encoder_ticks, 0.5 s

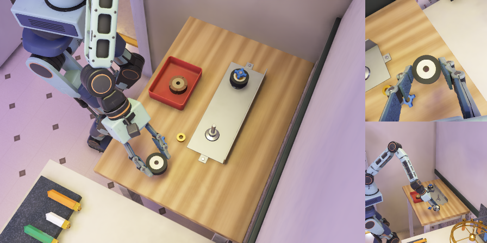R joints 20 42 -43 111 96 37 78, 439 -451 70, 50 -28 -82, -48 -88 1, 56. Torso joints 367. Camera 585 -753 985, -10 43 -90, 97 24 0
2278,2525,1554,3311,3140,2471,2936,56,367

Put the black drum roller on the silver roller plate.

2159,2462,1573,3309,3039,2436,3024,47,367
